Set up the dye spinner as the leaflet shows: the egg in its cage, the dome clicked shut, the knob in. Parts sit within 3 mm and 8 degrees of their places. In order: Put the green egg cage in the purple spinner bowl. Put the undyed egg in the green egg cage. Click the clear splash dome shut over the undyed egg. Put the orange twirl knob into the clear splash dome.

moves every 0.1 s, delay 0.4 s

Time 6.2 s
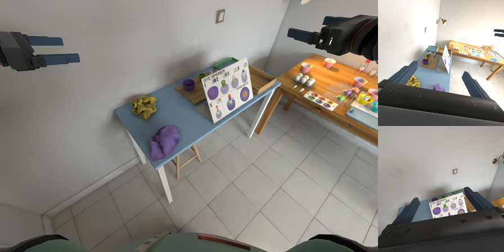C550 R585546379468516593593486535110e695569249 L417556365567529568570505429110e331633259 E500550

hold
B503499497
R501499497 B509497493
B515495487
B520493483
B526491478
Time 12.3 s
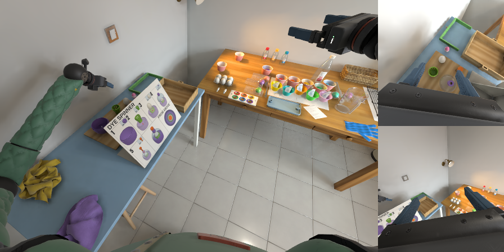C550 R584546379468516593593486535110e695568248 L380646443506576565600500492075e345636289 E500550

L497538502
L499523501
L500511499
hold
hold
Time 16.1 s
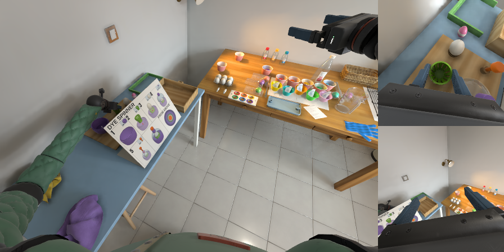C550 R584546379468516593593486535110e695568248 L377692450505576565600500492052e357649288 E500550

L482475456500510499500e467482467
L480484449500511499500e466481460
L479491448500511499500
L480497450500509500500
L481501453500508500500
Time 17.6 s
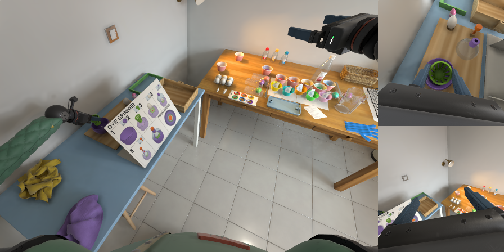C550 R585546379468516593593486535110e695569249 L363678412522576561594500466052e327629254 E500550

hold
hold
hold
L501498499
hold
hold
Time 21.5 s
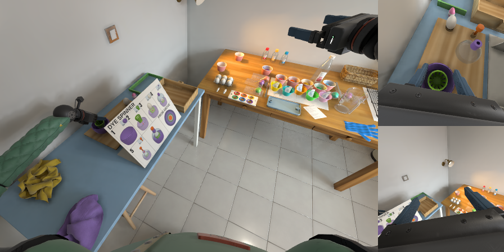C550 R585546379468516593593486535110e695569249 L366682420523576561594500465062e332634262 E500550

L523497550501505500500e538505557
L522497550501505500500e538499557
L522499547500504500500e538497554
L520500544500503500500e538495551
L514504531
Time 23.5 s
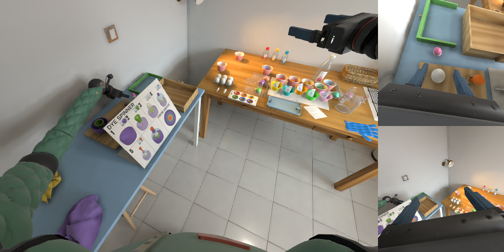C550 R584545379468516593593486535110e695568248 L389683470533575557587500451062e364638312 E500550

hold
hold
hold
L499498498
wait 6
L500503499
L500510499
L500518499
L499521499
L500518499
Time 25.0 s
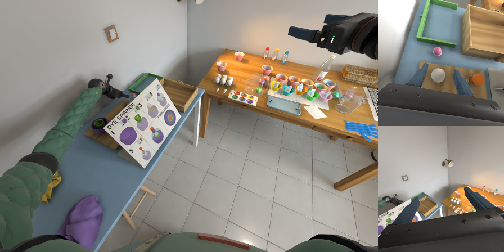C550 R584545379468516593593486535110e695568248 L389683470533575557587500451062e364638312 E500550

L499511499
L500505498
hold
hold
hold
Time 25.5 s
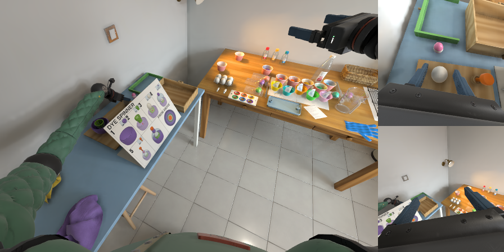C550 R584545379468516593593486535110e695568248 L389692470533575557587500451062e367640312 E500550

L499499499500500500479
hold
hold
L499498499
hold
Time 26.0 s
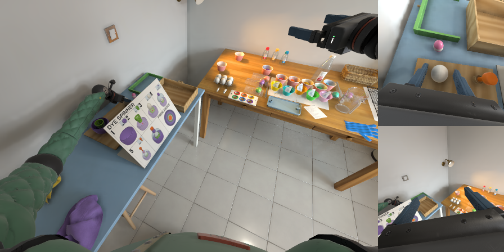C550 R584545379468516593593486535110e695568248 L389693470533575557587500451062e367641312 E500550

hold
L499492499500500500494
L499483498
L498471496500499500500
L495463490
L488463476500498500500e480497483
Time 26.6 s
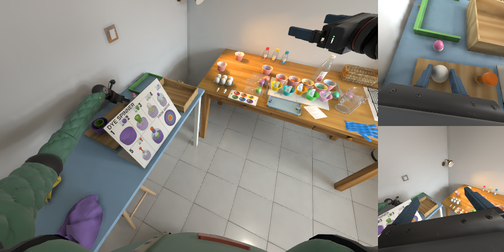C550 R584545379468516593593486535110e695568248 L389693470533575557587500450041e367640312 E500550

L483470462500497499500
L478481452500496499500
L475488447500495500500
L475496446500495500500
L476499446500495499500
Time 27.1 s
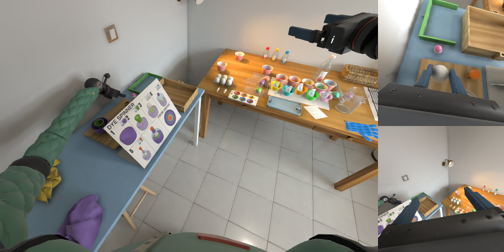C550 R584545378468516593593486535110e695568247 L386678463531576558588500453041e359638307 E500550

L475500445500495499500e473495450
L476500446500495500500e475492452
L476500447500496500500e476488453
L479501452500497500500
L485504465
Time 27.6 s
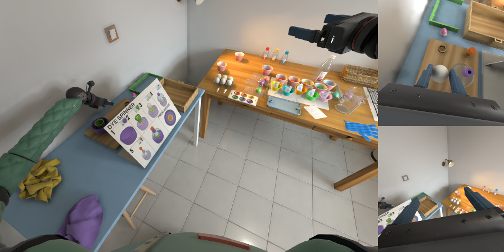C550 R584545379468516593593486535110e695568248 L375674438526575561592500461041e341636282 E500550

L491507478
L496506491
hold
hold
hold
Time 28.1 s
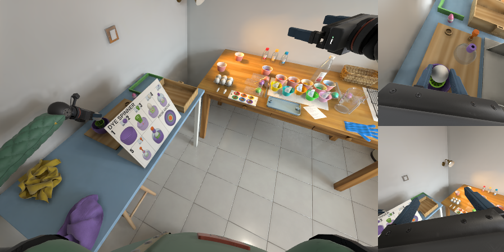C550 R585546379468516593593486535110e695568249 L365676416522575562594500466041e329630258 E500550

hold
R502499496
hold
L501498499
hold
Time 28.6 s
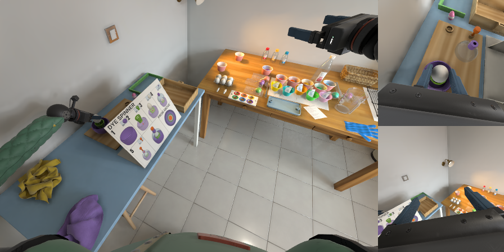C550 R585546379468516593593486535110e695569248 L364677414522575562594500466041e328629256 E500550

L501498499
hold
hold
hold
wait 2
L500505499
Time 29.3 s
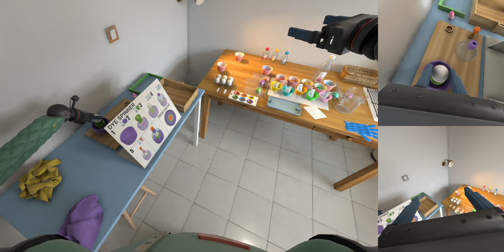C550 R585546379468516593593486535110e695568248 L364677414522575562594500466041e328630256 E500550

L500511499
L500517498
L500517499
L501515499
L501508499
L500503499
L499500499500499500513
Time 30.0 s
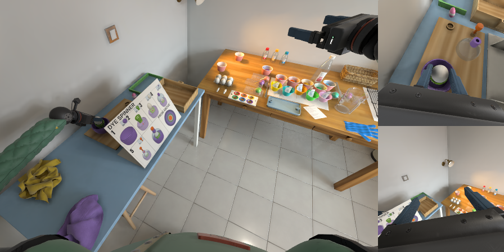C550 R585546379468516593593486535110e695568249 L364683414522575562594500466041e329631256 E500550

hold
hold
L500498499
hold
hold
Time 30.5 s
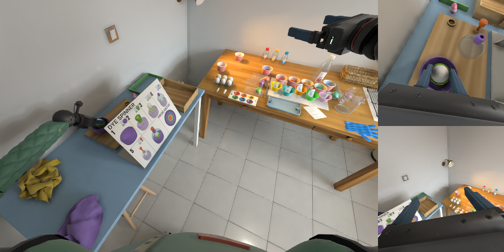C550 R585546379468516593593486535110e695568249 L364687414522575562594500467041e330633256 E500550

L500497499
L500493499
L501487499500501500496
L503481501
L509479505500501500500
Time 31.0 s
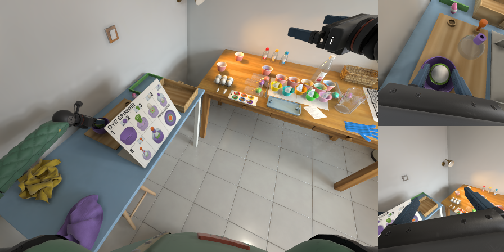C550 R585546379468516593593486535110e695568249 L364686414522575562594500467054e330633256 E500550

L521483512500503500500
L533489520500504500500
L540494526500506500500
L544497528500507500500
L544498527500507500500
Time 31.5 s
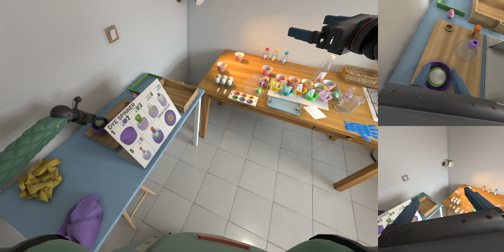C550 R585546379468516593593486535110e695568249 L367679416523575562594500465050e329631257 E500550

L543498526499506500500
L541498525500505500500
L536500522500504500500
L525504515500503501500
L514506508
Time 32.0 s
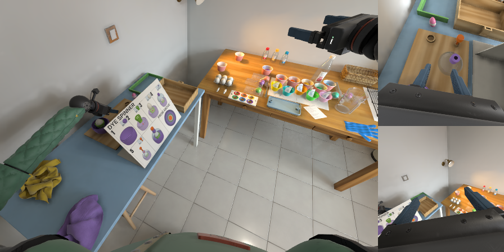C550 R585546379468516593593486534110e695568248 L387678429529576558589500455050e338638272 E500550

L505504503
hold
hold
hold
hold
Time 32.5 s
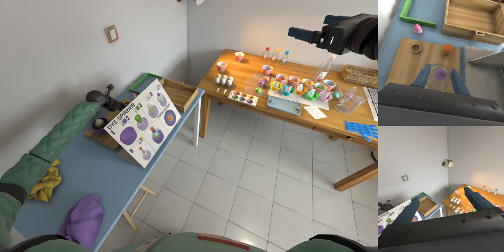C550 R584546379468516593593486535110e695568248 L401680438532576556587500450050e348642285 E500550

hold
L498500499
hold
L498500499
hold
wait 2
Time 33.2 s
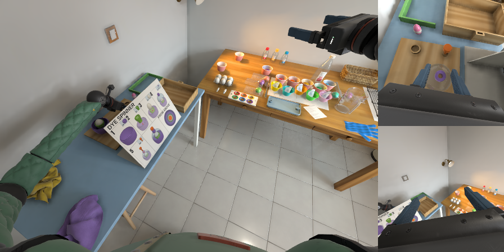C550 R584546379468516593593486535110e695568248 L401680438532576556587500451050e348643285 E500550

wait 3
L500502497
L501507495e507508500
L502514495e508510500
L501516497
L500514499
L500510499
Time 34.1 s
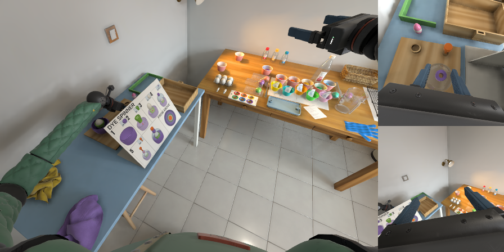C550 R584546379468516593593486535110e695568248 L401681438532576556587500451050e348643285 E500550

L500505498
hold
hold
hold
L499499499500500499475
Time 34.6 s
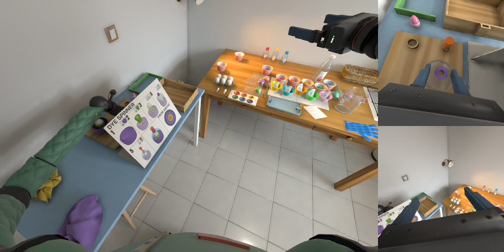C550 R585545379468516593593486535110e695568248 L401688437532576556587500451050e350645284 E500550

hold
hold
hold
hold
L500498499500500500494
hold
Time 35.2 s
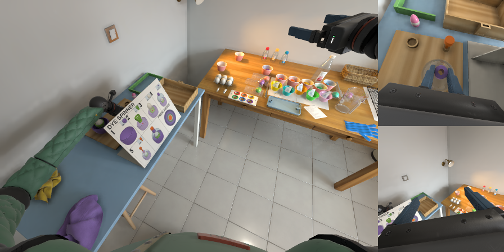C550 R584545379468516593593486535110e695568248 L401688437532576556587500451029e350646283 E500550

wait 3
L499492499
L498484499
L494470496500498500500
L488460492500497500500
L478457485500496500500
L468460479500495500500
L462471475500494500500
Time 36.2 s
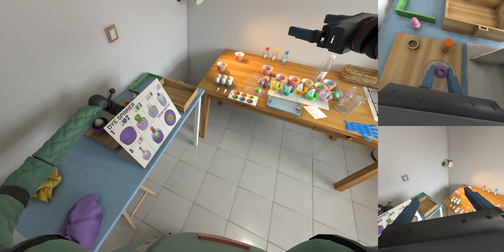C550 R584545379468516593593486535110e695568248 L401684437532576556587500451029e350645284 E500550

L457478472500494500500e477484472
L455486470500495500500
L454491470500495500500
L456496472500496500500
L460499474500496500500
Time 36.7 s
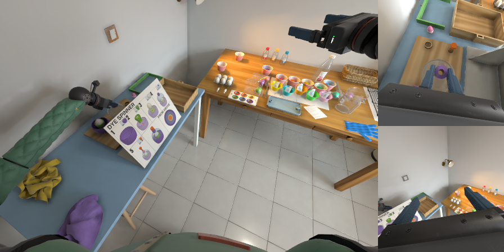C550 R584545379468516593593486535110e695568248 L387666428527576559591500459029e338636276 E500550

L472503481
L485507489
L494506495
hold
hold
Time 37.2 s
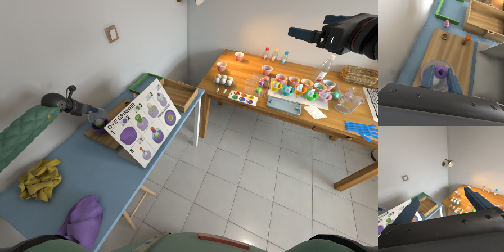C550 R585546379468516593593486535110e695568249 L366663414522576561594500466029e326625259 E500550

hold
hold
hold
L501498499
L502497499
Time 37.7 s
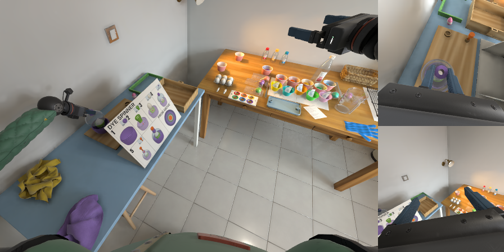C550 R585546379468516593593486535110e695568248 L363666412522576561594500466029e324624255 E500550

hold
hold
hold
hold
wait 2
L500502499501500499500
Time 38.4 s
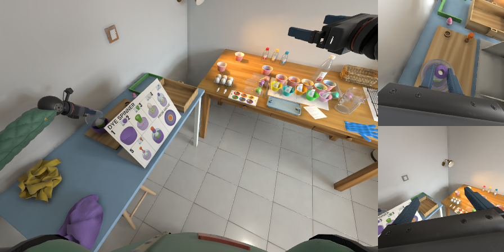C550 R585546379468516593593486535110e695568249 L364665412522576561594500466029e324623255 E500550

L500506498503500499500
L500511498505500498500
L500514498507500498500
L499514497507499498500
L499511496507499498500
L499508497
L500505499
L501502501
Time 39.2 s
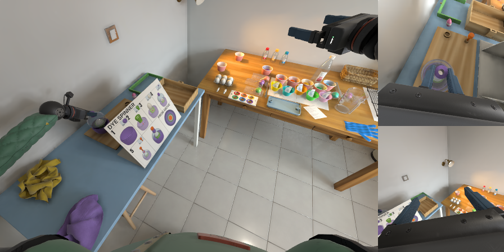C550 R585546379468516593593486535110e695568249 L364670412524572565594500466029e325626252 E500550

L502501503
L502500503498500501500
L502501502495500502500
L501501503493500502500
L501503503493500502500
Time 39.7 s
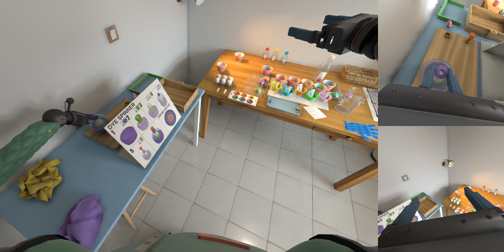C550 R585546379468516593593486535110e695568249 L363674412524567570594500467029e327629250 E500550

L501502502495500502500
L501502500497500502500
L501501499
L500500499499500500500
hold
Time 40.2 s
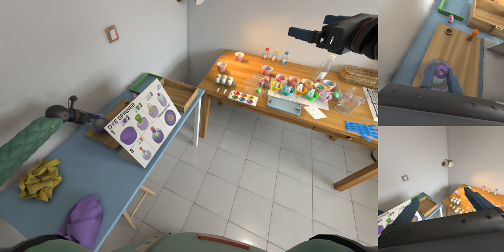C550 R585546379468516593593486535110e695568249 L364676414523574564594500467029e328629255 E500550

hold
L500506499
L500510498
L500511498
hold
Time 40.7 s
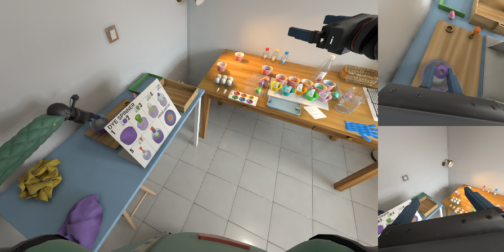C550 R585546379468516593593486535110e695568249 L364677414522576561594500467029e328629257 E500550

hold
hold
L500504499
L501499499499500500521
L501498499
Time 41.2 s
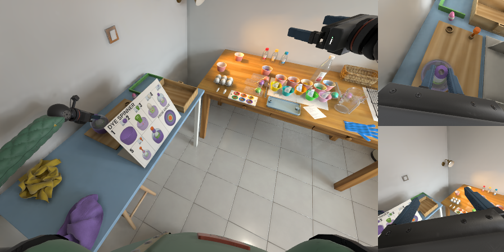C550 R585546380468516593593486535110e695569250 L364677415522575562594501467029e328630257 E500550

hold
hold
L500497497
hold
hold
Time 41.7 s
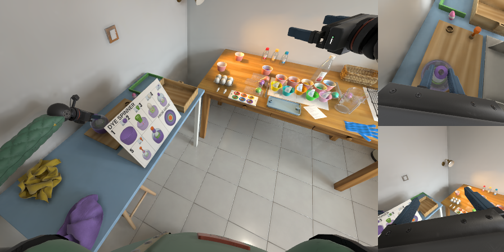C550 R585546380468516593593486535110e695569249 L364677415521576562594500467033e328630257 E500550

hold
hold
hold
L500492499
L501485500
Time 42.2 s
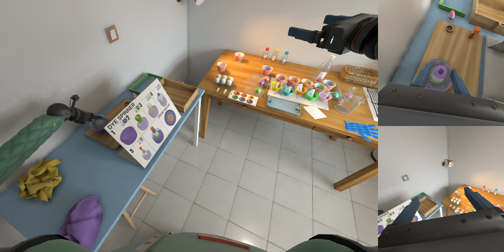C550 R585546379468516593593486535110e695568249 L364677414522576561594500467050e328629257 E500550

L505478503500501500500
L512477509500502500500
L524481520500503500500
L536489529500504500500
L544495535500506500500
L544497535501506500500
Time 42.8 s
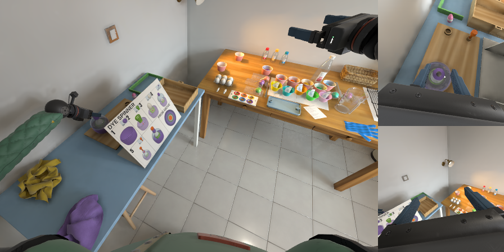C550 R585546379468516593593486535110e695568249 L366671415522576561594500466050e327628257 E500550

L544498535501507500500
L544498534501507500500
L544499535500507500500e536515546
L544503535500507500500
L544509535500506500500
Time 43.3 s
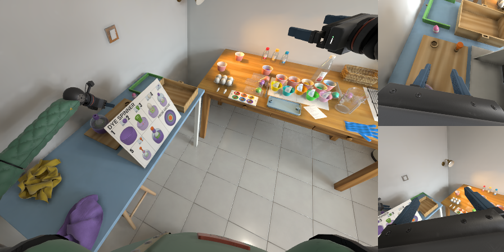C550 R585546379468516593593486534110e695568248 L385667431527576559591500458050e336634274 E500550

L540514533501505500500
R501499497 L535524528501505500500
L526531521501504500500
L514528511
L505521503500501500500
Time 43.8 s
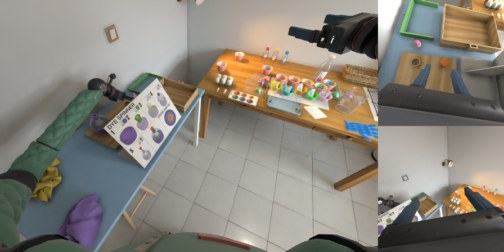C550 R584545379468516593593486534110e695568248 L407670449534576555585500447050e352640296 E500550

L499510499
hold
hold
hold
hold
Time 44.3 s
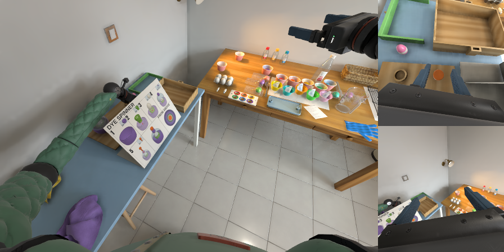C550 R584545379468516593593486535110e695568248 L416682457537576554582500443050e364644304 E500550

hold
hold
L498499499
hold
L498498499
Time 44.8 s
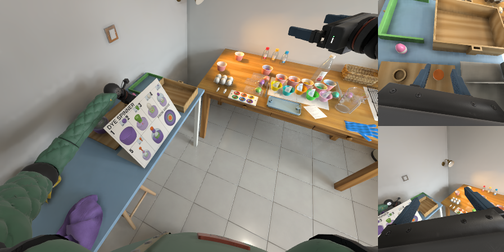C550 R584545379468516593593486535110e695568248 L416683457537576554582500443050e364644305 E500550

hold
hold
hold
L499499499
hold
hold
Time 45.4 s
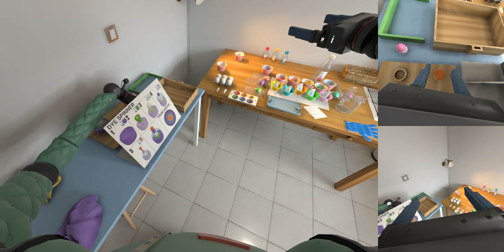C550 R584545379468516593593486535110e695568248 L416683457537576554582500443050e364644305 E500550

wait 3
L499503499
L500509499
L500515499
L499517499
L498515499
L499510499
hold
hold
L499499499
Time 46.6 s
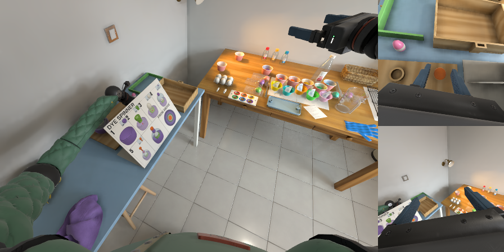C550 R584545379468516593593486535110e695568248 L416689457537576554582500443050e366646304 E500550

hold
L499499499500500499476
hold
hold
hold
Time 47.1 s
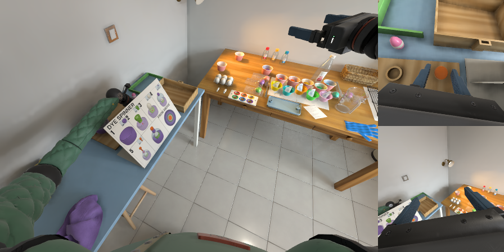C550 R584545379468516593593486535110e695568248 L416692457537576554582500443050e366646304 E500550

hold
L500498498500500500496
hold
L499499499
hold
L499497499e508502504
L499492499
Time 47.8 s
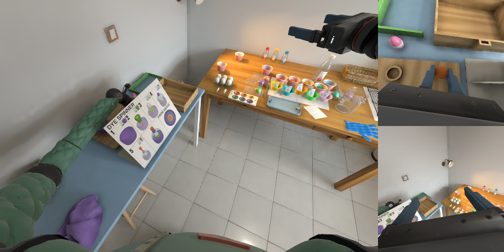C550 R584545379468516593593486535110e695568248 L416692457537576554582500443028e366646304 E500550

L499484499
L497471498500499500500
L494459495
L486453488500498500500
L478452481500497500500
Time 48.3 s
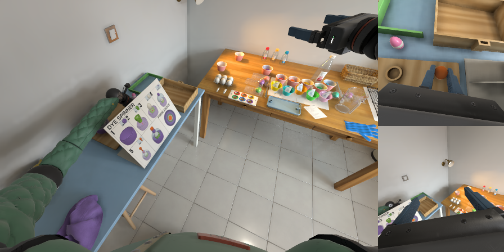C550 R584546379468516593593486535110e695568248 L416691457537576554582500443028e367647304 E500550

L469459474500496500500
L463466470500496499500e472490476
L458476466500496499500
L457481465500496500500
L455486463500496500500
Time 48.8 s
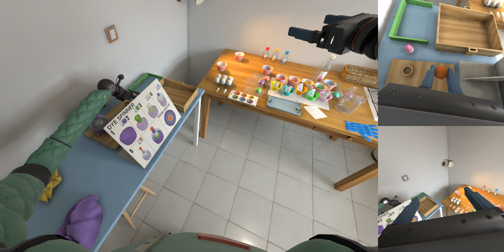C550 R584546379468516593593486535110e695568248 L411672453535576555584500446028e358641301 E500550

L456490463500496500500
L454493463500496500500
L455496463500496500500
L456498464500497500500e477484463
L461500467500498500500
